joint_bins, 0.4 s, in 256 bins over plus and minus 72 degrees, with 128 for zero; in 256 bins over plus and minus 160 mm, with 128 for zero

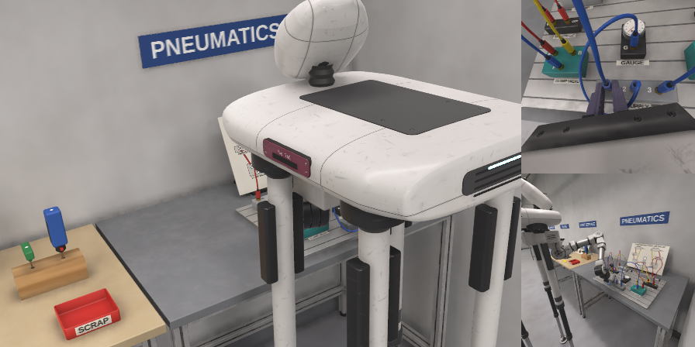R joints 23 107 115 120 108 101 25, 496 -364 67, 70 16 -70, 23 -97 1, 14. Torso joints 679. Base. Camera -717 677 892, 79 -47 -39, -53 -85 -6

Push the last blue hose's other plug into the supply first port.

128 129 128 128 127 128 128 0 127 128 128 128
